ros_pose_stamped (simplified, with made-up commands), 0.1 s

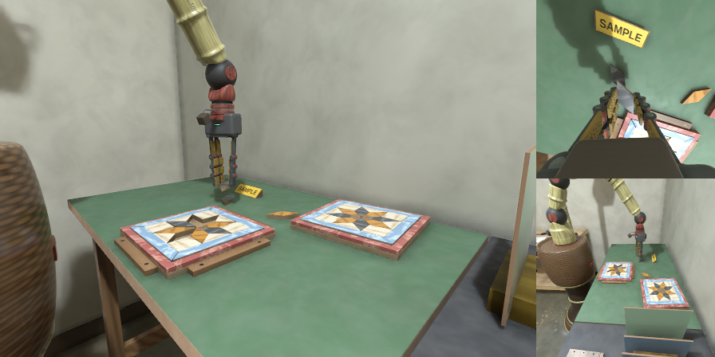R 600 88 900, 1 0 -100, 43 -90 0, 31. Camera 205 -588 1059, 62 76 -20, 77 -63 0
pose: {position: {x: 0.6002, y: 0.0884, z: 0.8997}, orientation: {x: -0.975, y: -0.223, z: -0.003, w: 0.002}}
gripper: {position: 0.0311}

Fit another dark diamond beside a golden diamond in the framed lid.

pose: {position: {x: 0.5623, y: 0.0452, z: 0.8991}, orientation: {x: -0.986, y: -0.167, z: 0.000, w: -0.002}}
gripper: {position: 0.0272}
